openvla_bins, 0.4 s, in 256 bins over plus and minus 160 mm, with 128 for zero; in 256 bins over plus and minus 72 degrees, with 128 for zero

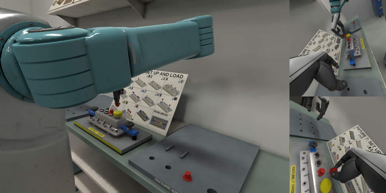R -118 15 724, -5 97 25, 10 -24 97, 3, tips 15 33 124, 16 57 126, 7 45 63. L -343 -56 874, -3 97 25, -99 -6 11, 30, tips 15 -16 124, 15 -78 125, 7 -44 74. Base. Camera 355, 4 -97 -25

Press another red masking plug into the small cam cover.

91 139 145 128 138 131 0 128 128 128 128 128 128 128 128 128 128 128 128 128 128 128 78 128 128 128 128 128 128 128 128 128 128 128 128
